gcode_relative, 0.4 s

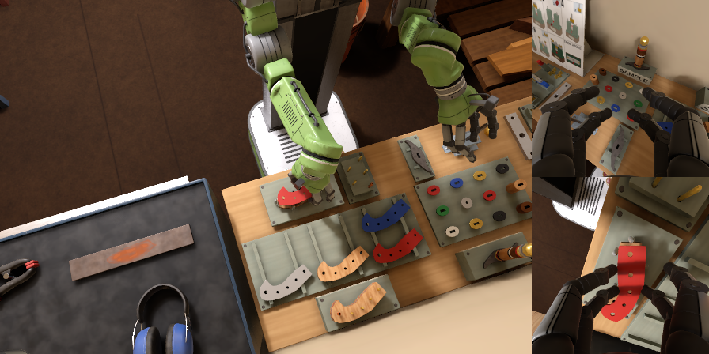R 392 -185 54, -3 -2 -100, 90 43 -4, 64, tips 18 -11 146, 18 69 147, -18 38 147, -18 -9 147. L 460 180 230, 68 36 -64, 47 -88 0, 60, tips 18 38 147, 18 -38 147, -18 -20 147, -18 20 147. Base. Camera 637 -368 1082, -28 8 -96, 30 95 -1

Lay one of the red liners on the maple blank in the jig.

T1 G91 G1 X-0.5 Y-0.7 Z-19.9 A-0.5 B0.2 C0.0 S63.0
T2 G91 G1 X0.0 Y0.0 Z0.0 A0.0 B0.0 C0.0 S59.3
